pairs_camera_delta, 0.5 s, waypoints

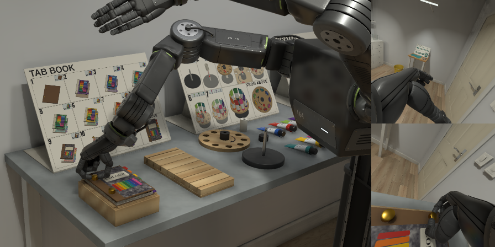R -223 139 1271, -4 94 34, -100 -1 -9, 4, tips 14 28 90, 16 51 91, 6 37 58, -8 34 52, -17 34 47. L -141 -206 977, -81 35 47, 38 -31 87, 81, tips 13 10 103, 18 -89 104, 3 -90 105, -11 -90 102, -24 -88 86. Base. Camera 643, 4 -94 -35

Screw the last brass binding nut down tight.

R: position x=+1 y=+2 z=-1 rotation rx=+0.2 ry=+4.1 rz=+1.7 grip=+3 thumb thumb_x=+0 thumb_y=-2 thumb_z=+0 index index_x=+0 index_y=+2 index_z=+0 middle middle_x=-1 middle_y=+0 middle_z=+2 ring ring_x=+0 ring_y=+0 ring_z=+1 little little_x=+0 little_y=+0 little_z=+1 | L: position x=-1 y=+1 z=-1 rotation rx=+0.0 ry=+0.0 rz=+0.1
